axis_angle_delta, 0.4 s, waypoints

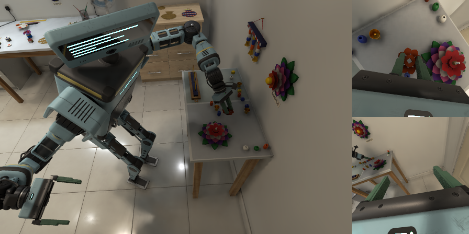R 202 -501 259, 89 31 -34, 29 -95 -9, 110. L 620 190 84, 51 -24 -83, -42 -91 0, 28. Base. Camera 606 -534 881, -24 58 -78, 94 33 -5

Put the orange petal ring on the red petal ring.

right position: 0.0 0.0 0.0
left position: -2.6 -8.9 1.8; rotation: 0.03 0.06 -1.00 5.9; gripper: 2.7
base: 0.0 0.0 0.0
